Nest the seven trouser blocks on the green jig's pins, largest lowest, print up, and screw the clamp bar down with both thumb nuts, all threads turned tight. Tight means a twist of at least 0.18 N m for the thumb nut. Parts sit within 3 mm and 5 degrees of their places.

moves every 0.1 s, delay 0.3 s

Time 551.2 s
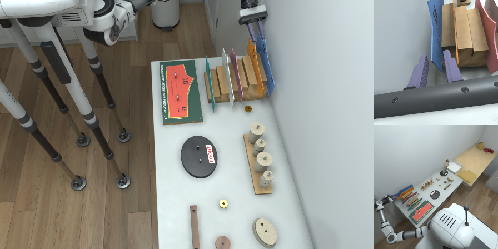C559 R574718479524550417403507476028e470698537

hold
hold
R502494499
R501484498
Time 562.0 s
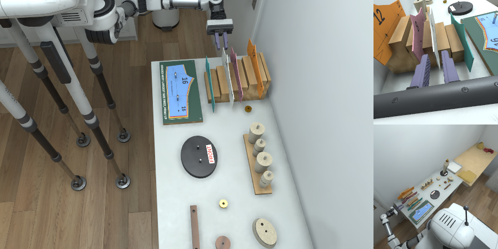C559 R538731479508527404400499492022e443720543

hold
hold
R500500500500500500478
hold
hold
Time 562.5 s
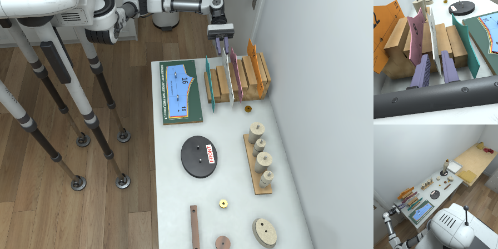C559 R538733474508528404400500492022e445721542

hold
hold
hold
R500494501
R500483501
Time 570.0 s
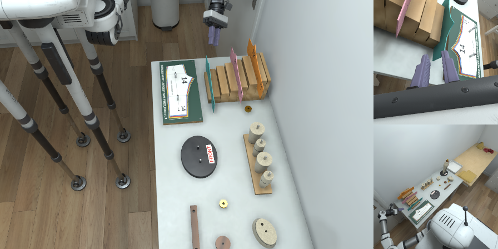C559 R531729485491555417424443470022e445689549

R551479506502511473500e537498483
R542488500502508478500e530504485
R531494493501506484500e521501488
R517507485500503491500
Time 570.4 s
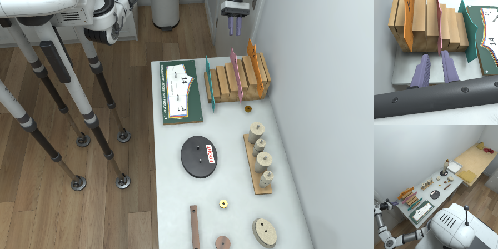C559 R552719489500559419403479484022e461689543

R509514479500501496500
R505518476
R503517476
R501511484
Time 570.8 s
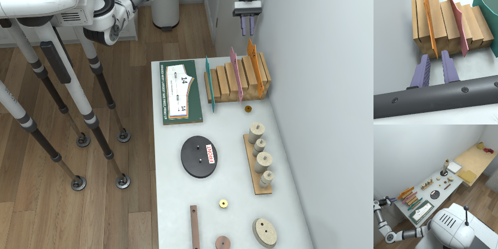C559 R564718485506558419400499492022e470690538

R500505494
R500501500
hold
hold
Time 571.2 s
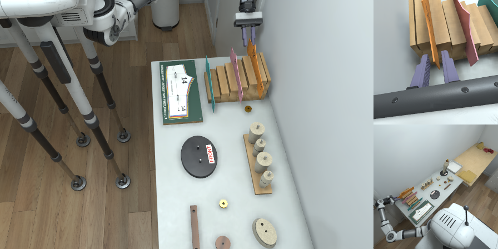C559 R564724477506559419400499492022e472694537

R500500500500500500478
hold
hold
hold
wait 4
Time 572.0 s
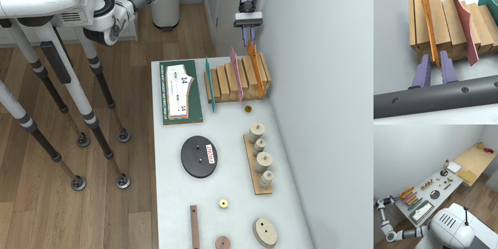C559 R564724477506559419400499492011e472694537

R500493501
R500482501
R499470502
R498465503
R492465503500500503500
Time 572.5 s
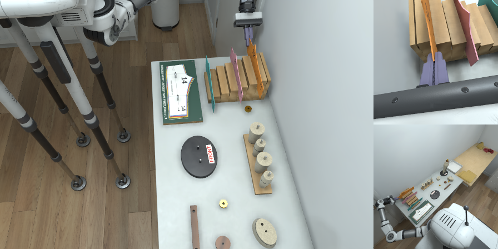C559 R564724477506559419400499492001e472694537

R483467501500500508500
R468477497499500515500e487480507
R453490495499499522500
R443505494498499528500
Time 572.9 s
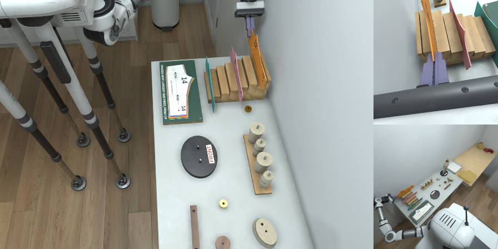C559 R563711478506559419400498492001e472687537

R438516493498499531500
R436524493498499532500
R436526493499499532500e472506512
R437527493499499532500e471506511
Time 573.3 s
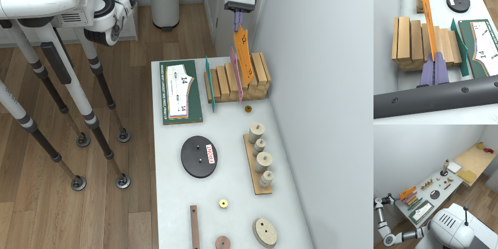C559 R546705477490558419405471491001e464682541

R438527492499499532500
R440527492498499532500e473510509
R441527492498499532500e474509507
R446526493499499531500
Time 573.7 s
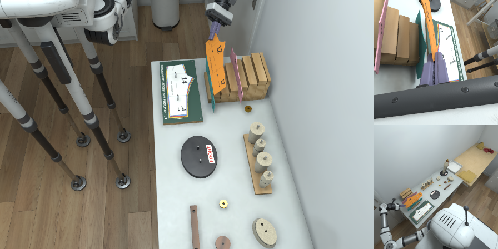C559 R521715474469548418426433489001e453684547

R452526494499499528500
R464527495499499522500
R477528497499500514500
R489522498
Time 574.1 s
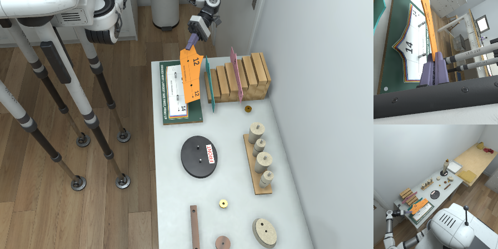C559 R498725471453529416462408489001e442688550

R496512500500500502500
hold
hold
hold
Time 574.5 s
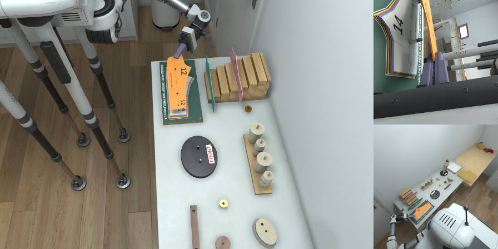C559 R487736470449517416483402490001e439694550

R500504500
R500508500
R502507501
R504504502
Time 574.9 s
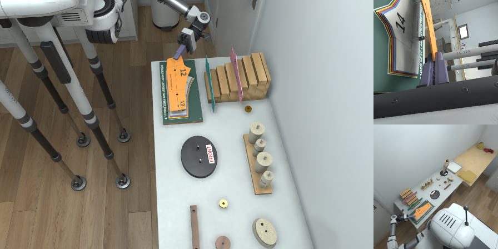C559 R487736470449517416484402490001e439694550

R504502502
R502501501
R499502500
R496503498
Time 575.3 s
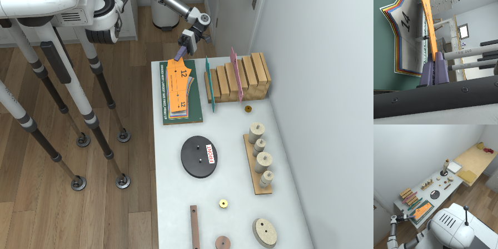C559 R487739471449517416484402490001e439696550

R496505498
R498506499e501499500
R502506501
R504504502
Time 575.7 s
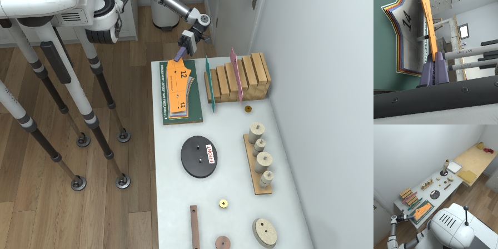C559 R487740470449517416484402490001e439696550

R502503501
R500502500
R500502499
hold
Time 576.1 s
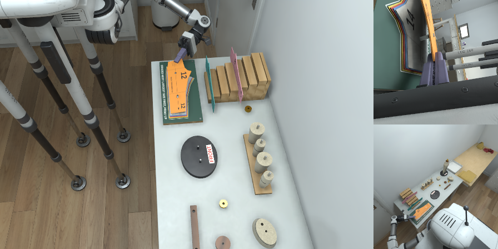C559 R487742471448517416484402490001e440696550

hold
R500500500500500500512
hold
hold
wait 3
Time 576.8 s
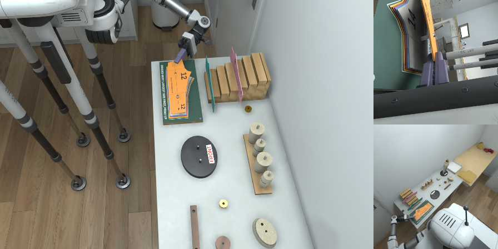C559 R487742470449517416484402490001e440697550

R500500500501500500500
R501503502506499499500
R502505504511498498500
R503506505514498497500
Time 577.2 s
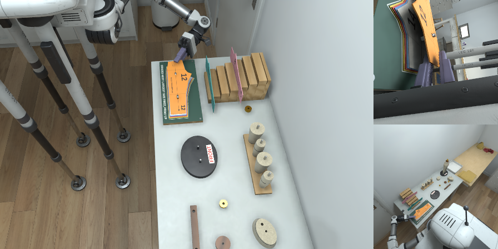C559 R487742470449517416484402490013e440697550

R503506505515499497500
R504506507516499495500
R505504509516499494500
R507502513512500494500
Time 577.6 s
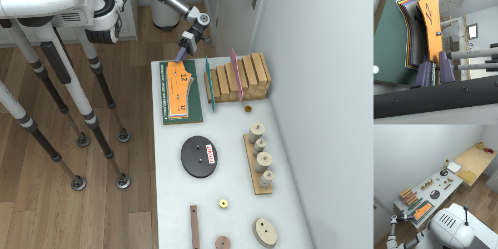C559 R488744472451529418482404478013e440691550

R509500515508500496500
R507500511
R503500505501500499500
R500500500
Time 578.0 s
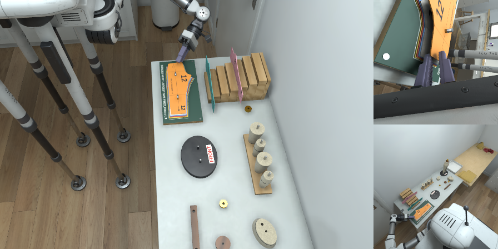C559 R490746475454548425475413458013e440681550

hold
hold
hold
R508495502496501489509
R516491503492502479500
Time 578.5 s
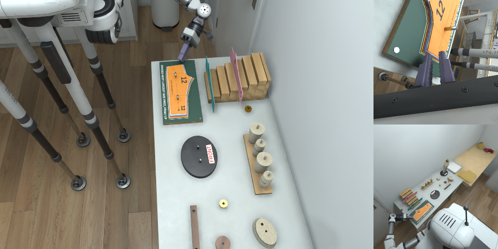C559 R492746478455552427473414456013e440680550

R521491504490502473500
R521495503489502472500
R521497503489502472500
R521498503489502472500e485528500
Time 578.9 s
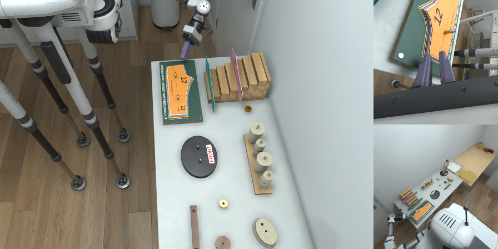C559 R495744478462553425461417461014e437682551

R521498504490502472500
R520498504490502472500
R520497503490503473500
R520497503489503473500
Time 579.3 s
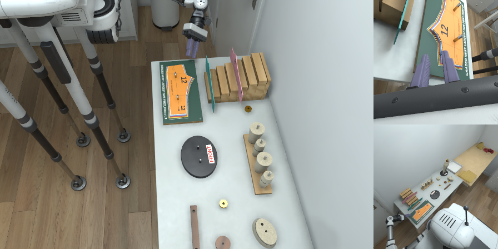C559 R504742480482552416427436476022e430693551

R520497503489502473500
R519497503490502473500
R518497500491502476500
R515498497492502480500
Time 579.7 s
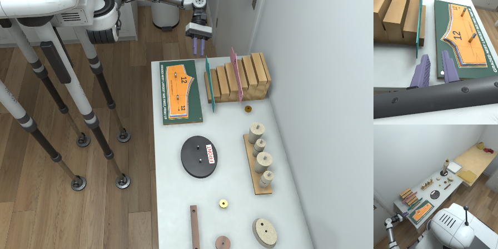C559 R513741481497542409407465487022e426707550

R511501490494501486500
R507504484497500492500
R504505479499500496500
R503506479
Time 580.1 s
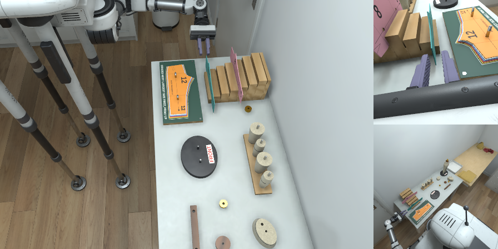C559 R519740481506529405400495492022e426721545

R501504486
R500502494
hold
hold
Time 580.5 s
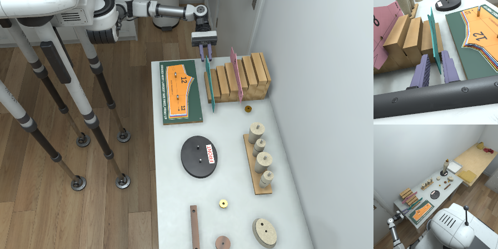C559 R521742473508527404400500492022e427726543

hold
R500500501500500500478
hold
R500500500
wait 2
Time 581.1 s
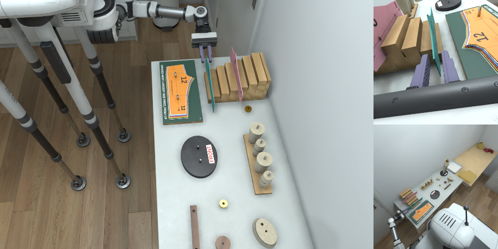C559 R521742472508527404400500492022e427726543

hold
R500493501
R500481502e501489505
R498474503500500502500e500483508
R495474503500500506500
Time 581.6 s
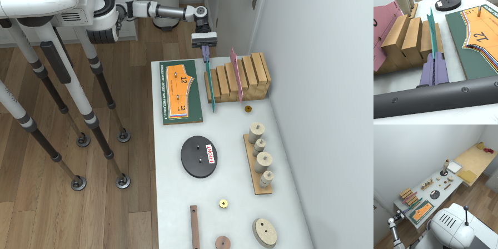C559 R521742472508527404400500492001e427726543

R489480503499499512500
R481487500499499520500
R474493498498499526500
R471495496498499530500
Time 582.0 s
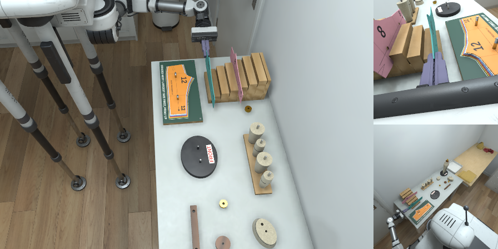C559 R520734473507528404400496492001e428721545

R471497496498499532500
R472497495499499533500
R473497496499499533500e493474506
R473497496499499533500e493474505
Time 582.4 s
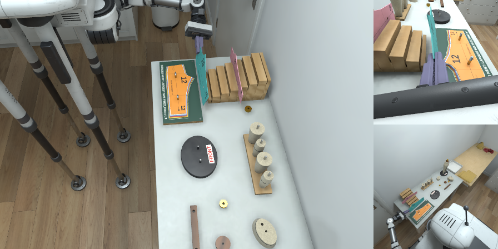C559 R511730473499528404407464490001e423713548

R475499496499499532500e494477504
R476501495498499532500e496479503
R479505496498499531500e499484502
R482508496499499529500
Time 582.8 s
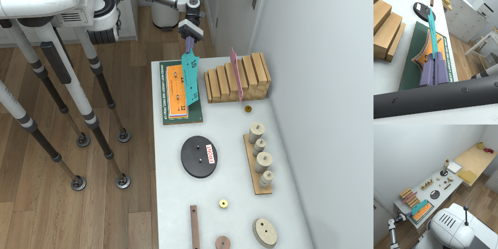C559 R500729471489524404433426489001e420703551

R487513497500499522500
R492519498500499514500
R496518499500500506500
R498511500500500502500
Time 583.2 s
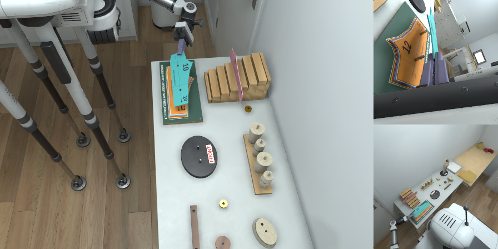C559 R491730470482516403471405490001e419696551

R500503500
hold
hold
R500503500
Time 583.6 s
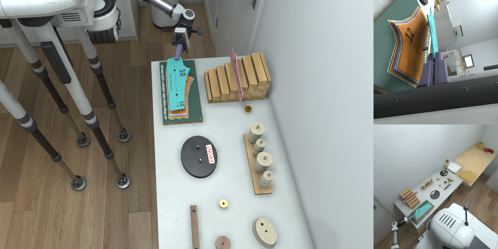C559 R489736469480513403484402490001e420697551

R501506501
R502506501
R503504502
R503502502
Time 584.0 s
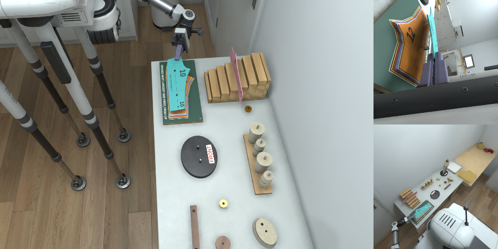C559 R489737469480514403484402490001e420697551

R502501502
R499502500
R497504498
R496505498
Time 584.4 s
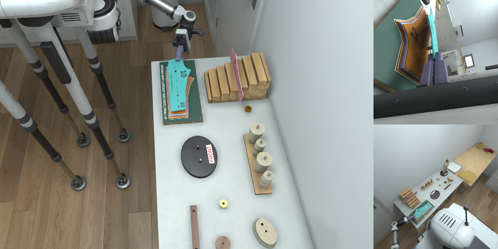C559 R490739470480513403484402490001e421698551

R498506499
R501505501
R504504502
R503503501500501500500
